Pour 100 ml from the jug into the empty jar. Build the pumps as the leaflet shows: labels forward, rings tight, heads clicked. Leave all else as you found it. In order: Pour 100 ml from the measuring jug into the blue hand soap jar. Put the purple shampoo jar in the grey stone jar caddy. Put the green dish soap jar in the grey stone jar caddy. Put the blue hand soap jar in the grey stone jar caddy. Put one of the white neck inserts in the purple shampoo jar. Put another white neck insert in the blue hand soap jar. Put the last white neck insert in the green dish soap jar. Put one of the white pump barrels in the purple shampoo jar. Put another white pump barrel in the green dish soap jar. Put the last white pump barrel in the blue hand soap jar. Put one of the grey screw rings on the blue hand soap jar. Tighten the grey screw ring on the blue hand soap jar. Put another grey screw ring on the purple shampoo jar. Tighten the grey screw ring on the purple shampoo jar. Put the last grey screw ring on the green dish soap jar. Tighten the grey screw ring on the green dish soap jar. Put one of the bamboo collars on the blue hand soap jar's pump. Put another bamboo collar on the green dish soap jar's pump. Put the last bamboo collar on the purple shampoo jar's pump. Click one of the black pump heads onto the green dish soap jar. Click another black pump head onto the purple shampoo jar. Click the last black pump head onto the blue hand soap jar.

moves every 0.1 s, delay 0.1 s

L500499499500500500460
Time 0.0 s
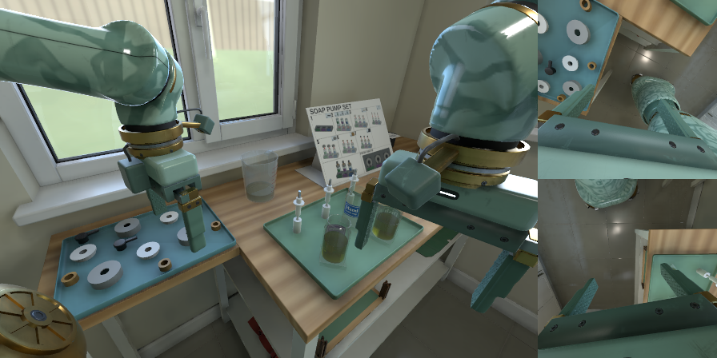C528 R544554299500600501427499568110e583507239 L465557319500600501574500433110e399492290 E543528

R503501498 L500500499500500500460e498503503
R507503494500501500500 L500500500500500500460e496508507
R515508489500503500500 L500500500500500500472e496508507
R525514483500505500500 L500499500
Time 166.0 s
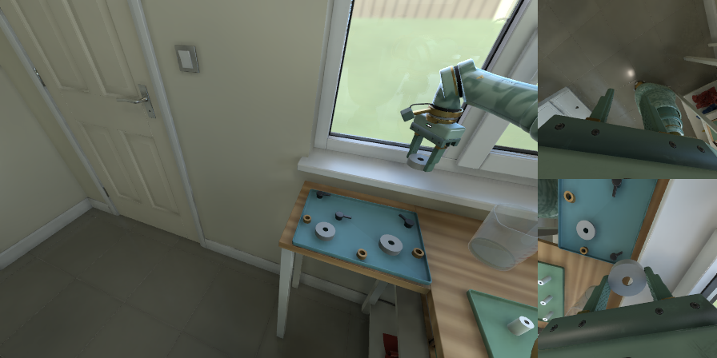C537 R607587386500600500481500598058e608534314 L377583260499600502591500542046e370545190 E476537

B500500499
B496496492
B489490479
B481482464
B475476452
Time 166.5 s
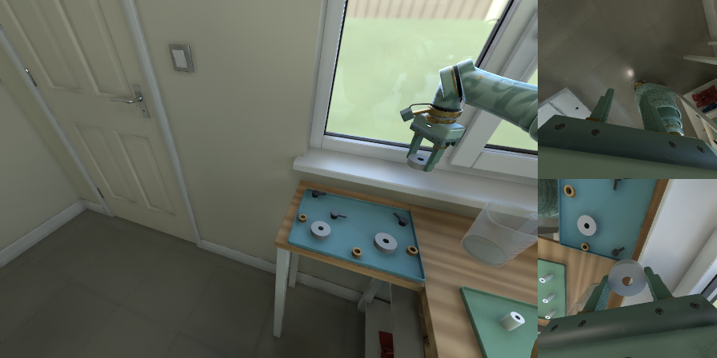C537 R607587386501600500481500598058e611534312 L377584260500600502591500542046e372545191 E476537

B470472442
B467471437
B465470435
B467471438
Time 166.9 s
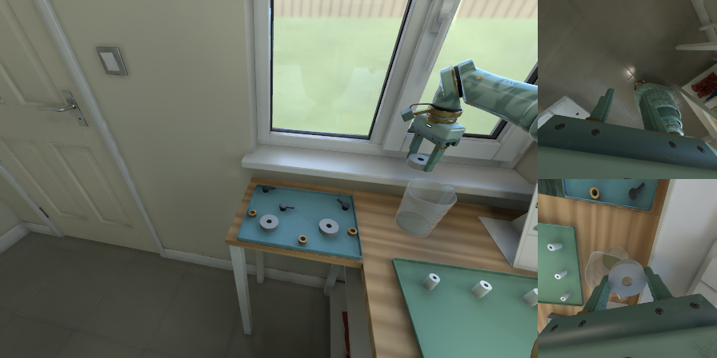C537 R607587386500600500482500598058e613534310 L377583260499600501591500542046e372545192 E476537

B471473444
B475477452
B482484465
B490491480
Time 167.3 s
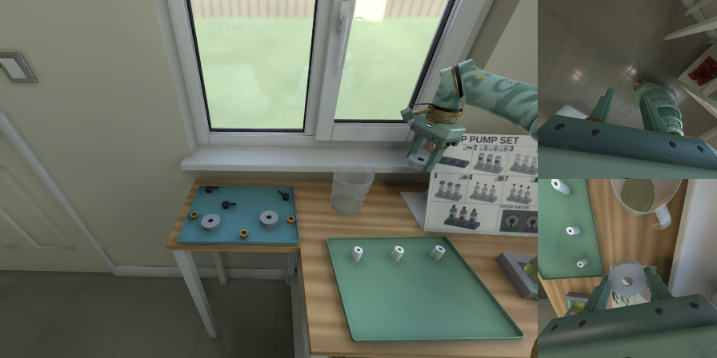C537 R607587386500600500482500598058e610534312 L377583260499600502591500542046e371545191 E476537

B496495491
B497492489
B494484476
B489474461
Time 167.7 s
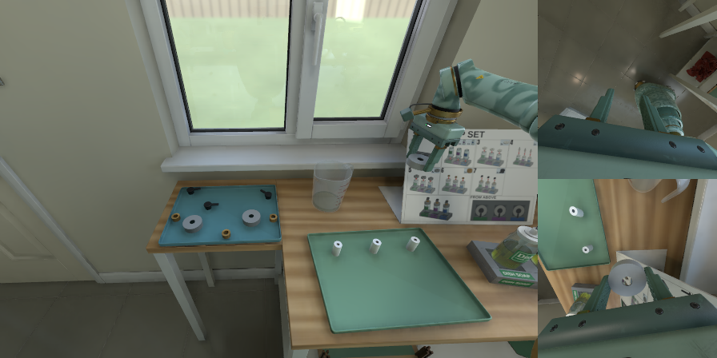C537 R607587386501600500481500598058e609534314 L377584260500600502591500542046e372545190 E476537

B485467449
B482463442
B481460438
B481459438
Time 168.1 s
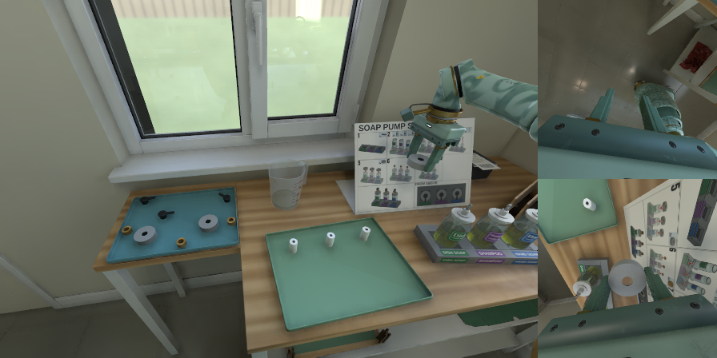C537 R607587386500600500482500598058e608534314 L377583260499600502591500542046e370545189 E476537

B481461440
B484466447
R498498498 B487472456
B491480469
